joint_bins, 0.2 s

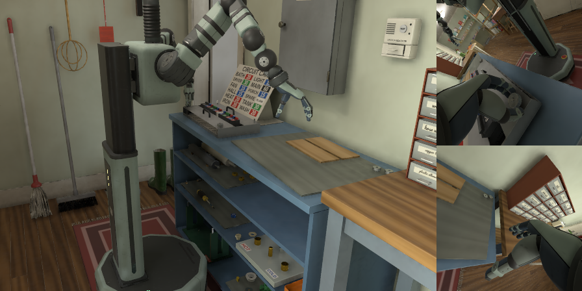R joints 141 5 -78 121 -50 3 -4, 343 -537 248, 0 0 -100, 77 -64 0, 81, tips 13 -10 103, 18 89 104, 3 90 105, -11 90 102. L joints 117 46 -22 69 -48 -67 -114, 388 458 70, 0 -1 -100, 24 97 -1, 31, tips 13 -16 104, 21 -59 105, 5 -60 105, -8 -36 47. Torso joints 753. Base. Camera -420 -1484 566, 43 84 -33, 89 -46 1

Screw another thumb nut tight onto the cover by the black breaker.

128 128 128 128 128 127 128 255 128 128 128 128 128 128 128 128 128 128 128 128 164 140 112 166 157 176 160 95 128 127 128 127 128 127 128 128 128 128 128 129 127 128 128 128
